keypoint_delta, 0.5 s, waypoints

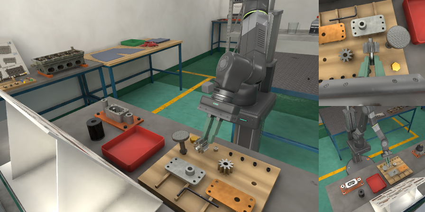R 119 387 509, -37 87 -34, -69 -1 72, 11. Base. Camera 465, -3 46 89, 100 7 0

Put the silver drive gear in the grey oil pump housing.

R490436504507506507512506498 B500500500
